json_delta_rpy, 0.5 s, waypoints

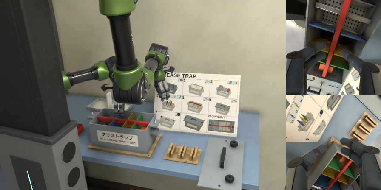R 520 -172 210, 0 -19 -98, -70 -70 14, 30, tips 0 -24 145, 12 23 146, -12 23 146. L 387 -16 173, -10 -2 -99, 96 28 -10, 32, tips 0 25 146, 12 -24 146, -12 -24 147. Base. Camera -701 -666 831, 82 40 -42, 41 -91 -6

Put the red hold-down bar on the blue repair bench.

{"right": {"position": {"x": 0.6, "y": 2.0, "z": 0.7}, "rotation": {"roll": 0.2, "pitch": -0.6, "yaw": -0.7}, "thumb": {"thumb_x": 0.0, "thumb_y": 0.1, "thumb_z": -0.4}, "index": {"index_x": 0.0, "index_y": 0.1, "index_z": -0.1}, "middle": {"middle_x": 0.0, "middle_y": -0.4, "middle_z": 0.2}}, "left": {"position": {"x": -4.5, "y": -3.8, "z": -10.0}, "rotation": {"roll": 0.0, "pitch": -0.9, "yaw": -10.5}, "thumb": {"thumb_x": 0.0, "thumb_y": 0.1, "thumb_z": -0.7}, "index": {"index_x": 0.0, "index_y": -0.3, "index_z": 0.1}, "middle": {"middle_x": 0.0, "middle_y": -0.1, "middle_z": -0.5}}, "base": {"forward": -0.1, "left": 0.0, "turn_left": 0.0}}
